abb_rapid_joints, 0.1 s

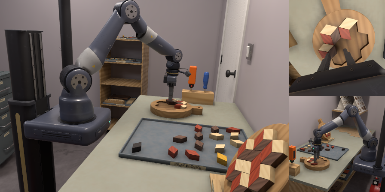R joints -41 44 75 1 60 40, 441 341 78, 0 1 -100, 2 -100 -1, 44. Torso joints 515. Base. Camera 514 -855 404, -17 95 -27, 98 19 4
MoveAbsJ [-41.5,43.9,75.5,0.7,60.4,40.2], vmax, fine, tool0;
g_MoveTo 43.6;
Set_torso [514.7];
Set_base [0.0,0.0,0.0];

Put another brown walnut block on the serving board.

MoveAbsJ [-37.0,40.9,80.0,0.6,59.0,36.7], vmax, fine, tool0;
Set_base [0.2,-0.2,0.0];
